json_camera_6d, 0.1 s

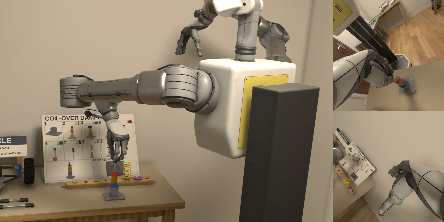R 93 -245 1870, -6 98 21, -65 -20 74, 104, tips 9 -10 133, 25 112 135, 7 113 135, -11 113 131. L -203 183 1765, -7 97 22, -65 -21 73, 6, tips 17 -39 134, 27 -62 136, 6 -62 135, -11 -47 60. Base. Camera 734, 6 -98 -21
{"right": {"position": [0.093, -0.245, 1.870], "rotation": [-0.760, 0.089, -0.644, -0.647, -0.199, 0.736], "gripper": 0.104, "thumb": [0.009, -0.010, 0.133], "index": [0.025, 0.112, 0.135], "middle": [0.007, 0.113, 0.135], "ring": [-0.011, 0.113, 0.131]}, "left": {"position": [-0.203, 0.183, 1.765], "rotation": [-0.753, 0.092, -0.651, -0.654, -0.207, 0.728], "gripper": 0.006, "thumb": [0.017, -0.039, 0.134], "index": [0.027, -0.062, 0.136], "middle": [0.006, -0.062, 0.135], "ring": [-0.011, -0.047, 0.060]}, "base": [0.000, 0.000, 0.000]}

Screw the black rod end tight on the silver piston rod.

{"right": {"position": [0.094, -0.245, 1.869], "rotation": [-0.760, 0.090, -0.644, -0.647, -0.199, 0.736], "gripper": 0.104, "thumb": [0.009, -0.010, 0.133], "index": [0.025, 0.112, 0.135], "middle": [0.007, 0.113, 0.135], "ring": [-0.011, 0.113, 0.131]}, "left": {"position": [-0.203, 0.184, 1.764], "rotation": [-0.465, 0.159, -0.871, -0.883, -0.155, 0.443], "gripper": 0.009, "thumb": [0.016, -0.037, 0.134], "index": [0.026, -0.064, 0.135], "middle": [0.006, -0.064, 0.135], "ring": [-0.011, -0.046, 0.060]}, "base": [0.000, 0.000, 0.000]}
